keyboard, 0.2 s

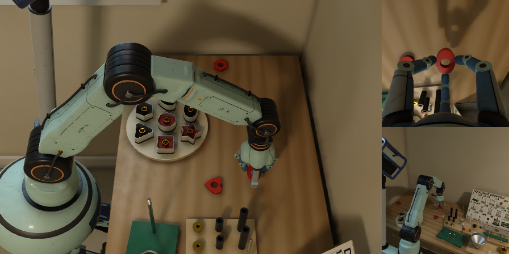R 176 1128 674, 1 100 -1, 80 -2 -60, 42, tips 0 -29 147, 25 15 147, -25 14 146. Base. Camera 1987, 0 80 60, 100 0 0

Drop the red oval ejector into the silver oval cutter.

> a22 r6 w44 q1 x15
